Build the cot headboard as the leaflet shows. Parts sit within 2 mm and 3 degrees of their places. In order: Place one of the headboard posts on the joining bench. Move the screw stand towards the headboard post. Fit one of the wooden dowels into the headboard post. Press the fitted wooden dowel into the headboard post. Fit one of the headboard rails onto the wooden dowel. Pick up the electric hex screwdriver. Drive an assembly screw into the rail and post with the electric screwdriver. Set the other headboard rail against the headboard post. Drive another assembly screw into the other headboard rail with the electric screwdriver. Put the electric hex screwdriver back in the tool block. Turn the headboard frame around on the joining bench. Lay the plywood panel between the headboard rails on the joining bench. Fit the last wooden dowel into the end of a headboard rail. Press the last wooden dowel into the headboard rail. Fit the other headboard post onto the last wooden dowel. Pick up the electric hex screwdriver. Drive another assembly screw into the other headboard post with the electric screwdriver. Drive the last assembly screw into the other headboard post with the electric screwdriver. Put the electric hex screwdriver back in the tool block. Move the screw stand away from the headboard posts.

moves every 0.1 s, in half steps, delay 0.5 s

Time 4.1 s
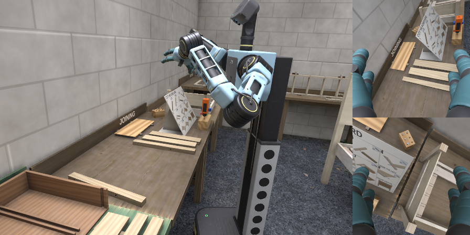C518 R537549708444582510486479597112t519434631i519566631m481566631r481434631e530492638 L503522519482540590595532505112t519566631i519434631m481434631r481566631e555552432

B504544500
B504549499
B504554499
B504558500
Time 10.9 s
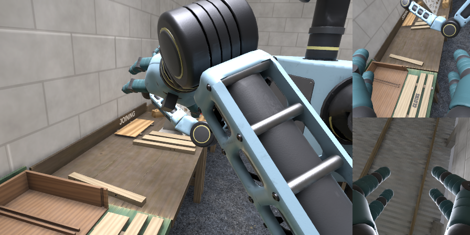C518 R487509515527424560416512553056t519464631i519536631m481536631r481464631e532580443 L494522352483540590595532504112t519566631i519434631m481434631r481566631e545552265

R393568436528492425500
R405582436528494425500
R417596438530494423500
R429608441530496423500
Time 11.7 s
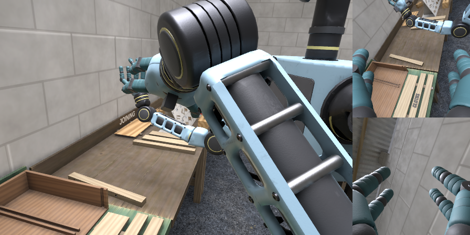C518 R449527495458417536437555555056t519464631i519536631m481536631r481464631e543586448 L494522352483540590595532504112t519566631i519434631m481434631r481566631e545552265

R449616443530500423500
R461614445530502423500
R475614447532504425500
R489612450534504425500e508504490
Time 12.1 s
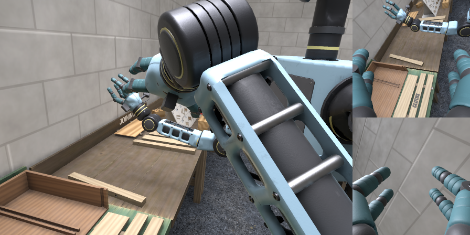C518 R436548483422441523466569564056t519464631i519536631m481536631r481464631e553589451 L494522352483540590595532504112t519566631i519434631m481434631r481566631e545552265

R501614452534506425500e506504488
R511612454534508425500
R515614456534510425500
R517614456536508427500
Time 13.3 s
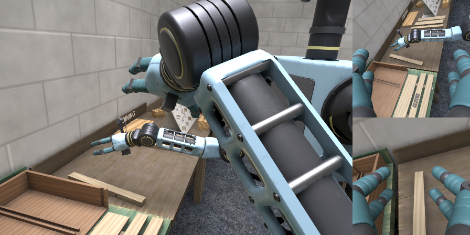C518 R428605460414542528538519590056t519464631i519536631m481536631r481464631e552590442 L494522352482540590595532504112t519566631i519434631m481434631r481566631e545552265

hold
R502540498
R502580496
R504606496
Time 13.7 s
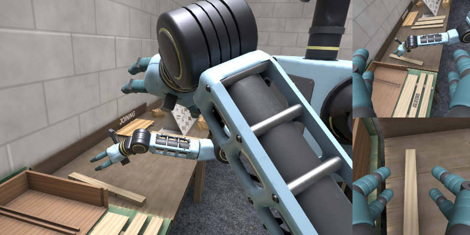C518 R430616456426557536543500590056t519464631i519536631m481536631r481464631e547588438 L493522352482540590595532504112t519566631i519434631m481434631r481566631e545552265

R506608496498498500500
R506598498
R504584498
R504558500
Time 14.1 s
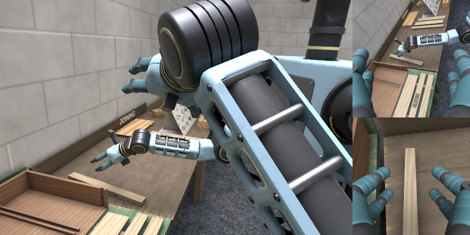C518 R430617456426557536544500590056t519464631i519536631m481536631r481464631e547588438 L494522352482540590595532504112t519566631i519434631m481434631r481566631e545552265

hold
hold
hold
hold
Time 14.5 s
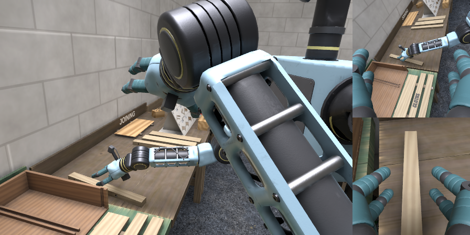C518 R430634455426557536543500590056t519464631i519536631m481536631r481464631e546588437 L494522352482540590595532504112t519566631i519434631m481434631r481566631e545552265

hold
hold
hold
R504498502
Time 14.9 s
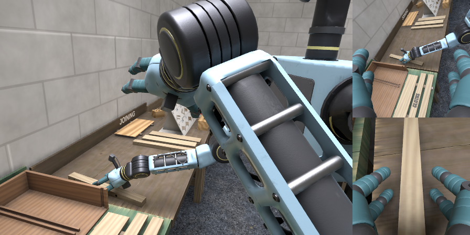C518 R430641455426557535543500590056t519464631i519536631m481536631r481464631e545587436 L494522352482540590595532504112t519566631i519434631m481434631r481566631e545552265

hold
hold
R502498502
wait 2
Rt500512500i500488500m500488500r500512500
hold
Rt500512500i500488500m500488500r500512500
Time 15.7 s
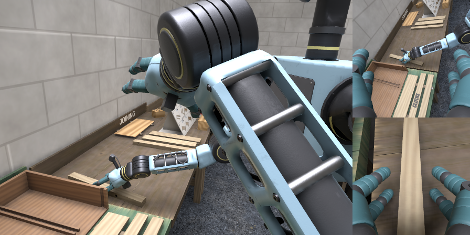C518 R430641455426558535543500590056t519464631i519536631m481536631r481464631e545587436 L494522352483540590595532504112t519566631i519434631m481434631r481566631e545552265

Rt500503499i500494499m500494499r500506499
Rt500513496i500481494m500481494r500519494
Rt500526488i500462480m500462480r500539480
Rt500537478i500451461m500449460r500552460
Rt500530479i500460463m500447454r500553454
Rt500520486i500473476m500450459r500550459
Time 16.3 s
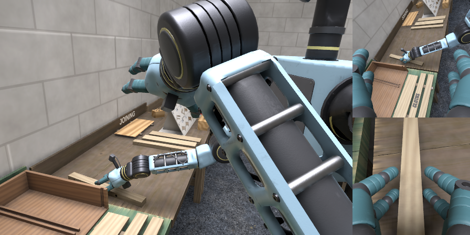C518 R430641455426557535543500590032t519476631i519524631m481524631r481475632e545587436 L494522352483540590595532504112t519566631i519434631m481434631r481566631e545552265

Rt500515491i500480484m500454468r500546468
Rt500509495i500486491m500460476r500540476
Rt500503498i500494496m500467483r500533483
Rt500498501i500502501m500476490r500524490
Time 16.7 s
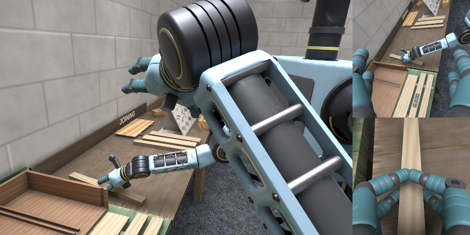C518 R430641455426558535543500590000t519493625i519502622m481521630r481479631e545587436 L493522352483540590595532504112t519566631i519434631m481434631r481566631e545552265

Rt500492503i500511504m500485495r500515495
Rt500486505i500519507m500495499r500505499
Rt500493503i500510504m500487496r500513496
Rt500514494i500482490m500465482r500535482
Rt500532480i500460467m500449461r500551461
Rt500532477i500459462m500447453r500553453
Rt500520486i500474476m500449457r500551457
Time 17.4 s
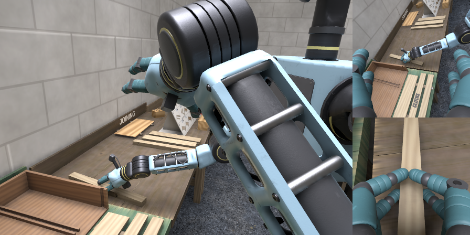C518 R430641455426557535543500590004t519487627i519507624m481522631r481478631e545587436 L494522352483540590595532504112t519566631i519434631m481434631r481566631e545552265

Rt500514491i500481485m500453466r500547466
Rt500509495i500488492m500459475r500541475
Rt500503498i500496497m500466482r500534482
Rt500498501i500503501m500474488r500526488
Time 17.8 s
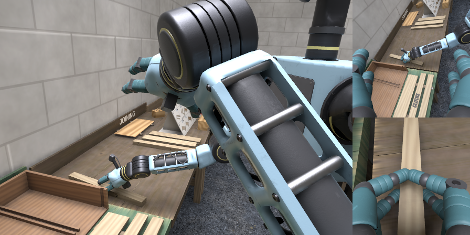C518 R430641455426557535543500590000t519493624i519501621m481521630r481479631e545587436 L493522352483540590595532504112t519566631i519434631m481434631r481566631e545552265

Rt500492504i500511505m500483494r500517494
Rt500486506i500519508m500493498r500507498
Rt500493503i500510505m500486496r500514496
Rt500514492i500482489m500463480r500537480
Rt500533478i500460466m500448458r500552458
Rt500531478i500461464m500447453r500553453
Rt500519487i500475478m500449457r500552457
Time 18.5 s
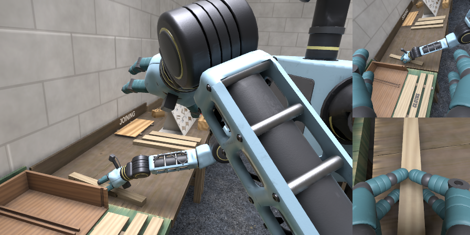C518 R430641455426557535543500590003t519487627i519507623m481522631r481478631e545587436 L494522352483540590595532504112t519566631i519434631m481434631r481566631e545552265

Rt500513492i500483487m500454466r500547466
Rt500508496i500489494m500459475r500541475
Rt500502499i500497498m500466482r500535482
Rt500497502i500504502m500474488r500527488
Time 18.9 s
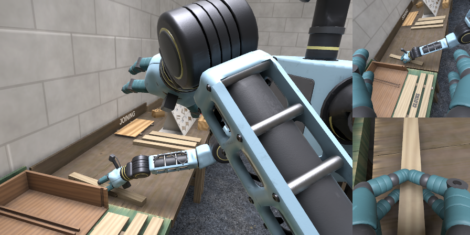C518 R430641455426557535543500590000t519493623i519501620m481521630r481478630e545587436 L494522352483540590595532504112t519566631i519434631m481434631r481566631e545552265

Rt500491504i500512506m500483494r500518494
Rt500486506i500520508m500493498r500508498
Rt500493503i500510505m500486495r500514495
Rt500515493i500481489m500463480r500537480
Rt500533479i500459466m500448458r500552458
Rt500531478i500460464m500447453r500553453
Rt500518487i500475479m500449457r500551457
Rt500513492i500483488m500453466r500547466
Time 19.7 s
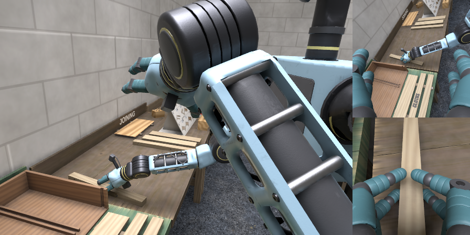C518 R430641455426557535543500590011t519484628i519511625m481522631r481478631e545587436 L494522352483540590595532504112t519566631i519434631m481434631r481566631e545552265

Rt500508496i500490494m500459475r500541475
Rt500502499i500497499m500466482r500534482
Rt500497502i500505503m500474489r500526489
Rt500491504i500513506m500483494r500517494
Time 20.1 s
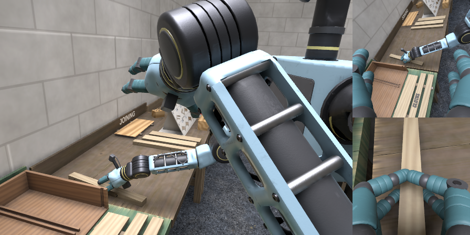C518 R430641455426557535543500590000t519492624i519501619m481521630r481479630e545587436 L494522352483540590595532504112t519566631i519434631m481434631r481566631e545552265

Rt500486506i500520508m500493498r500507498
Rt500493503i500510505m500486496r500514496
Rt500515492i500481489m500463480r500537480
Rt500533478i500459466m500448458r500552458
Rt500531478i500460464m500447453r500553453
Rt500518487i500475478m500449457r500551457
Rt500513493i500483488m500453466r500547466
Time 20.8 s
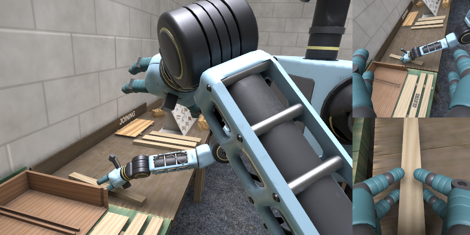C518 R430641455426557535543500590017t519481629i519514626m481523631r481477631e545587436 L494522352482540590595532504112t519566631i519434631m481434631r481566631e545552265

R502484502t500507496i500490493m500459474r500541474e502500508
R502460502t500502500i500497499m500466482r500534482e508504508
R502440502t500496502i500504502m500474488r500526488e512506508
R502428500t500491504i500512506m500483494r500517494e512506504
R502436500t500486506i500520508m500493498r500507498e508504504
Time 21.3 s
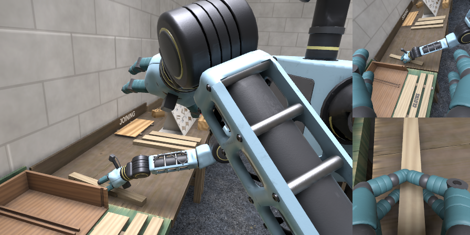C518 R430641455426557535543500590000t519492623i519501619m481521630r481479630e545587436 L494522352483540590595532504112t519566631i519434631m481434631r481566631e545552265

R502458500t500493503i500511505m500486496r500514496
R502478500t500515492i500482489m500463480r500537480
Rt500533478i500459466m500448458r500552458
Rt500531478i500460464m500447453r500553453
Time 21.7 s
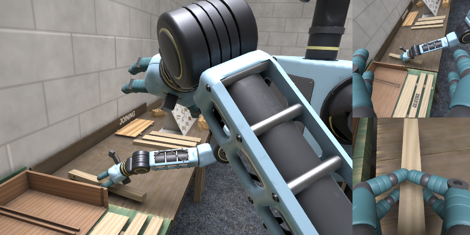C518 R430635455426558535543500590000t519489625i519503621m481522631r481478631e546588437 L493522352483540590595532504112t519566631i519434631m481434631r481566631e545552265

Rt500518488i500475479m500449457r500551457
Rt500513493i500483488m500453466r500547466
Rt500507496i500490494m500459474r500541474
R510492504500496498500t500502500i500497499m500466482r500534482
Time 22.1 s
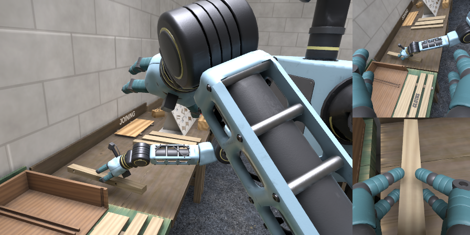C518 R430629455426558535543500590001t519489625i519506622m481522631r481478631e547589438 L494522352483540590595532504112t519566631i519434631m481434631r481566631e545552265

R542468513496482494500t500496503i500504503m500474489r500526489
R578442520492464488500t500491504i500512506m500483494r500517494
R604420522490450484500t500486505i500520508m500493498r500507498e596510614
R614412518490440482500t500495502i500508504m500484494r500517494
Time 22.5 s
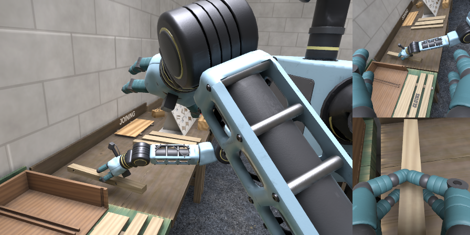C518 R430629455426557535543500590000t519492624i519501619m481521630r481479630e548589438 L494522352483540590595532504112t519566631i519434631m481434631r481566631e545552265

R618412514490436482500t500516492i500480488m500461478r500539478
R618416512490434482500t500533478i500459464m500447456r500553456
R618422514492434486500t500530479i500462466m500447454r500553454
R618428514496434490500t500518488i500476480m500449458r500551458
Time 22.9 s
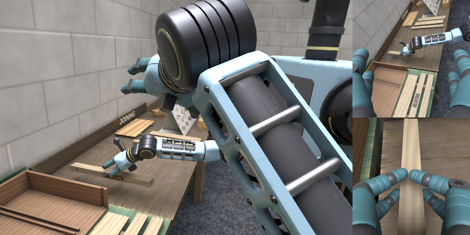C518 R437624457425561526533501594005t519486627i519507623m481522631r481478631e553590442 L493522352483540590595532504112t519566631i519434631m481434631r481566631e545552265

R618438514498434496500t500512493i500484489m500454467r500546467
R616448516500434500500t500507496i500491495m500459475r500541475
R612462518500434506500t500502500i500498500m500466483r500534483
R606478522498434510500t500496502i500505503m500474489r500525489
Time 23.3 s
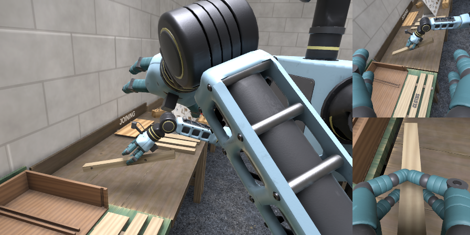C518 R456610460428569498501504600000t519492623i519501619m481521630r481479630e569588463 L494522352483540590595532504112t519566631i519434631m481434631r481566631e545552265

R597500530498434512500t500491504i500513506m500484494r500516494
R591520540496436514500t500485505i500521508m500494498r500506498
R585542550492438514500t500495502i500508504m500484494r500517494
R579562558490438514500t500517492i500479487m500461478r500539478
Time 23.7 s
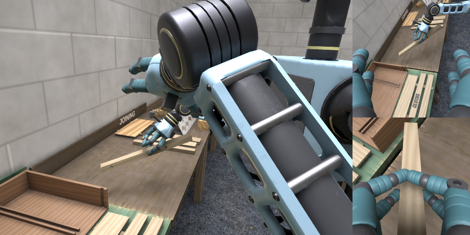C518 R475601462435571472466505594000t519491624i519501619m481522630r481479630e584579479 L494522353483540590595532504112t519566631i519434631m481434631r481566631e545552265

R571584565488438514500t500534478i500458464m500447456r500553456
R565598571486438514500t500530479i500461465m500447454r500553454
R561608573486440514500t500518488i500476480m500449458r500551458
R555602569488446512500t500512493i500484489m500454467r500546467
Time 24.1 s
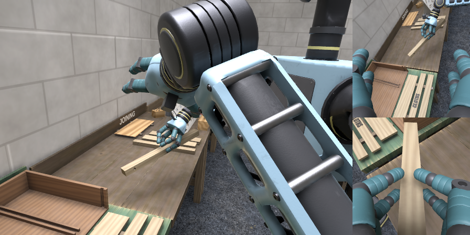C518 R493603467447566447431503573021t519479629i519516627m481523631r481477631e597572482 L494522352483540590595532504112t519566631i519434631m481434631r481566631e545552265

R541572549492462508500t500507496i500491495m500459475r500540475
Rt500502500i500498500m500466483r500533483
Rt500496502i500505503m500474489r500525489
Rt500491504i500513506m500484494r500516494
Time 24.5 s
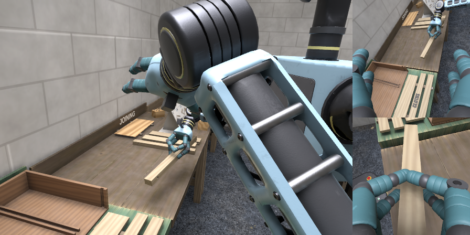C518 R502616476462559429412502548000t519493623i519500618m481521630r481479630e594572484 L494522353482540590595532504112t519566631i519434631m481434631r481566631e545552265

Rt500485505i500521508m500494498r500506498
Rt500495503i500508504m500483495r500516495
R500498500500500500500t500517491i500479487m500461478r500539478
R500506500t500534477i500458463m500447456r500553456
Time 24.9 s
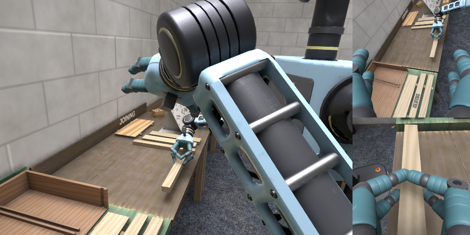C518 R509627483475554419404500529000t519490625i519502620m481522630r481478630e582572487 L493522353482540590595532504112t519566631i519434631m481434631r481566631e545552265

R502528500494500502500t500530479i500461466m500447454r500553454
R504550502490500504500t500517489i500477481m500449459r500550459
R504562502488500504500t500512494i500485490m500454468r500546468
R502560500490500504500t500506497i500492496m500460476r500540476
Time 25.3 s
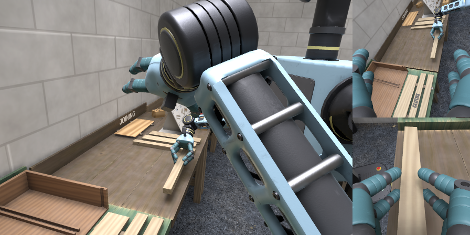C518 R509627484476554419404500529011t519485628i519512625m481522630r481478630e582572487 L494522353482540590595532504112t519566631i519434631m481434631r481566631e545552265

R502548498t500501500i500499500m500467483r500533483
R502534498t500495503i500506504m500475490r500524490
R504520498t500490505i500514507m500484495r500515495
Rt500485506i500521509m500495499r500505499
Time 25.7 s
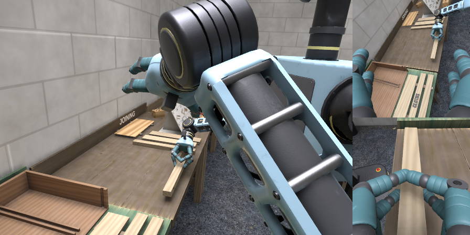C518 R509632484475551418404500529000t519492623i519501619m481521630r481479630e579573487 L494522353482540590595532504112t519566631i519434631m481434631r481566631e545552265

Rt500498501i500505502m500481493r500519493
Rt500519489i500476484m500459475r500541476
Rt500535475i500456460m500446453r500554453
Rt500528479i500463466
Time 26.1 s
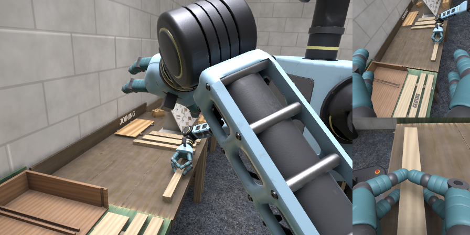C518 R509640484474547416404500529000t519489626i519504621m481522631r481478630e571576485 L493522353482540590595532504112t519566631i519434631m481434631r481566631e545552265

Rt500517489i500477482m500450459r500550459
Rt500512494i500485491m500454468r500546468
Rt500506497i500492496m500460476r500540476
R500498498t500501500i500498499m500467483r500533483
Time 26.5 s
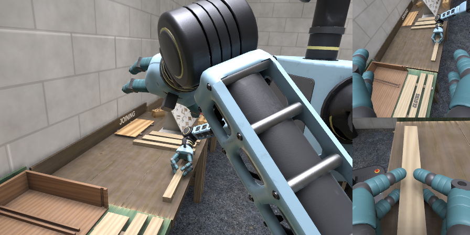C518 R509641484474547416404500529000t519492624i519504621m481522630r481478631e570576484 L494522353482540590595532504112t519566631i519434631m481434631r481566631e545552265

Rt500496503i500506504m500475490r500525490
Rt500490505i500514507m500485495r500515495
R502498498t500485506i500522509m500495499r500505499
Rt500497501i500505502m500481493r500519493
Rt500519490i500476484m500459476r500541476
Rt500520490i500474485m500462479r500538479
Rt500501499i500496499m500480492r500520492
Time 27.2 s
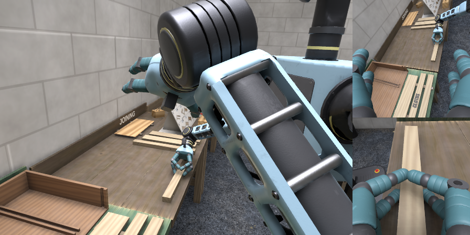C518 R509641484474548416404500529000t519489626i519504621m481522631r481478631e570576484 L494522353482540590595532504112t519566631i519434631m481434631r481566631e545552265

Rt500478507i500526510m500503500r500497500
Rt500473507i500534510m500511500r500489500
Ri500529508m500512501r500488501
Rt500490501i500516503m500511500r500489500
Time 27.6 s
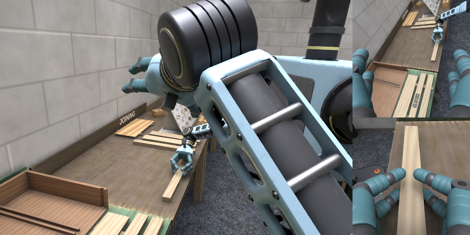C518 R509641484474548416404500529000t519491625i519504621m481522631r481478631e570576484 L494522353483540590595532504112t519566631i519434631m481434631r481566631e545552265

Rm500505500r500495500
Rm500501500r500499500
R502486500t500501500i500501500
R502462500i500499500
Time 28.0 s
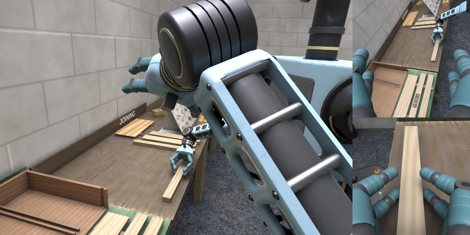C518 R509641484474547416404500529038t519471631i519525629m481527631r481473631e570576484 L494522353482540590595532504112t519566631i519434631m481434631r481566631e545552265

R502440500
R502426498t500501500
R502436498t500501500
R502458498
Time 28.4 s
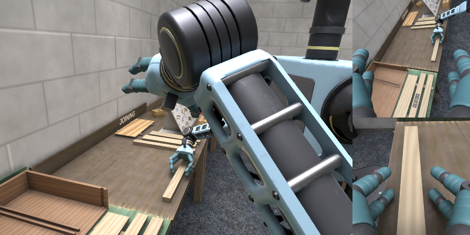C518 R509641484474548416404500529053t519465631i519534631m481534631r481466631e571576484 L494522353483540590595532504112t519566631i519434631m481434631r481566631e545552265

hold
hold
hold
hold
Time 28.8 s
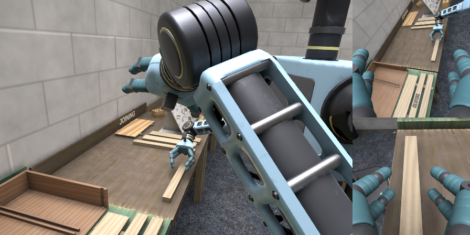C518 R509632484474548416404500529052t519466631i519534631m481533631r481467631e576574486 L494522353483540590595532504112t519566631i519434631m481434631r481566631e545552265

R490456498t500494500i500506500m500506500r500494500
R476414498t500482500i500518500m500518500r500482500
R466382497t500471500i500529500m500529500r500471500
R464370497
